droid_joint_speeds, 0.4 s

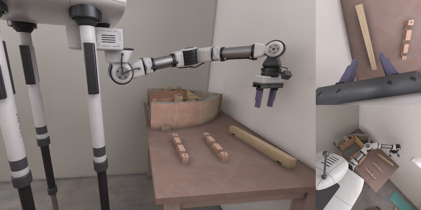R joints 0 103 92 63 78 94 33, 788 -334 206, 0 0 -100, -100 10 0, 56. Torso joints 601. Base. Camera 110 -807 386, 36 89 -27, 93 -37 2

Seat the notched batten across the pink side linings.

[-0.03, -0.15, 0.09, 0.10, 0.10, -0.17, -0.04, 0.49, 0.000, 0.000, 0.000, 0.000]
